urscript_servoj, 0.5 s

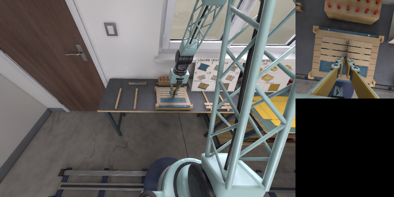R joints 1 32 127 -1 20 1, 626 -9 73, 1 -1 -100, -1 -100 1, 10. Torso joints 13. Base. Head 0 50. Camera 57 210 707, 64 0 -77, 0 -100 0
servoj([0.0096, 0.5652, 2.2170, -0.0251, 0.3504, 0.0189])
rq_move(241)
set_torso([0.013])
set_base([0.000, 0.000, 0.0000])
set_head([0.0002, 0.8771])

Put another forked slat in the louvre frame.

servoj([0.0120, 0.5658, 2.2178, -0.0146, 0.3481, 0.0082])
rq_move(212)
set_base([0.000, 0.000, -0.0001])
